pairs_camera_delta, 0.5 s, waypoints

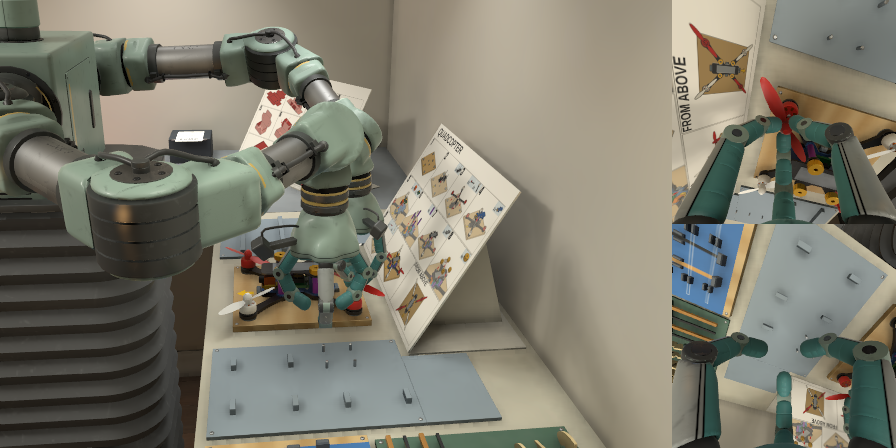R -16 119 911, -1 93 37, -6 -37 93, 40, tips 0 -28 133, 24 14 133, -24 14 133. L 34 87 1141, 5 93 37, -60 32 -74, 10, tips 0 15 147, 10 -6 147, -11 -7 147. Base. Camera 572, 2 -93 -37

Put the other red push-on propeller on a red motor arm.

R: position x=+0 y=-1 z=+1 thumb thumb_x=+0 thumb_y=+0 thumb_z=+0 index index_x=+0 index_y=+0 index_z=+0 middle middle_x=+0 middle_y=+0 middle_z=+0 | L: position x=+1 y=+9 z=-1 rotation rx=-0.3 ry=-0.6 rz=-0.6 grip=-10 thumb thumb_x=+0 thumb_y=-7 thumb_z=-3 index index_x=-7 index_y=+5 index_z=-4 middle middle_x=+7 middle_y=+6 middle_z=-4 | base forward=+0 left=+0 turn_left=+0.0
